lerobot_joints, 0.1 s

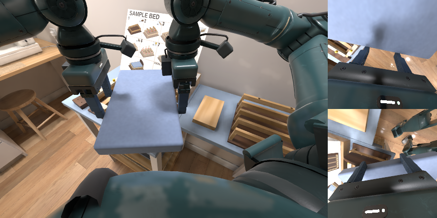R joints 101 51 -77 125 109 -105 9, 335 -184 225, -2 -4 -100, -93 36 0, 94. L joints 102 16 -81 99 103 -101 -26, 391 10 227, 0 3 -100, -93 36 1, 70. Torso joints 359. Base. Head -24 47. Camera 102 -32 466, 62 -28 -73, -41 -91 0
{"right_j1.pos": 100.7, "right_j2.pos": 50.8, "right_j3.pos": -76.8, "right_j4.pos": 125.3, "right_j5.pos": 108.9, "right_j6.pos": -105.5, "right_j7.pos": 8.9, "right_grip.pos": 85, "left_j1.pos": 102.1, "left_j2.pos": 16.2, "left_j3.pos": -81.5, "left_j4.pos": 99.3, "left_j5.pos": 103.4, "left_j6.pos": -101.1, "left_j7.pos": -26.2, "left_grip.pos": 63, "t1.pos": 358.7, "forward.pos": 0.0, "left.pos": 0.0, "turn_left.pos": 0.0, "pan.pos": -24.2, "tilt.pos": 47.1}

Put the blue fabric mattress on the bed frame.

{"right_j1.pos": 100.7, "right_j2.pos": 50.0, "right_j3.pos": -76.4, "right_j4.pos": 125.2, "right_j5.pos": 108.6, "right_j6.pos": -103.7, "right_j7.pos": 9.3, "right_grip.pos": 85, "left_j1.pos": 101.8, "left_j2.pos": 15.4, "left_j3.pos": -80.9, "left_j4.pos": 99.1, "left_j5.pos": 104.0, "left_j6.pos": -99.6, "left_j7.pos": -25.5, "left_grip.pos": 63, "t1.pos": 358.8, "forward.pos": 0.1, "left.pos": 0.4, "turn_left.pos": 0.0, "pan.pos": -24.1, "tilt.pos": 47.1}
